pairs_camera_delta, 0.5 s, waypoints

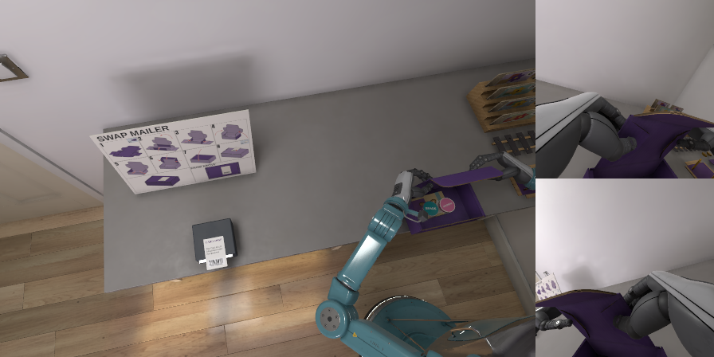R 626 -19 932, -92 30 25, -22 -93 28, 2, tips 16 38 123, 22 55 125, 4 56 124. L 476 11 921, 92 -6 39, 18 94 -29, 3, tips 15 -37 123, 20 -55 124, 4 -56 124. Base. Camera 1812, 0 -36 -93

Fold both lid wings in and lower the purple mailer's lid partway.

R: position x=-1 y=+0 z=+0 grip=-2 thumb thumb_x=+1 thumb_y=+12 thumb_z=-4 index index_x=-1 index_y=-9 index_z=-3 middle middle_x=+0 middle_y=-5 middle_z=-2 | L: position x=+0 y=+0 z=+1 grip=-3 thumb thumb_x=+0 thumb_y=-8 thumb_z=-2 index index_x=+0 index_y=+6 index_z=-2 middle middle_x=+0 middle_y=+3 middle_z=-1 | base forward=+6 left=+69 turn_left=+0.0
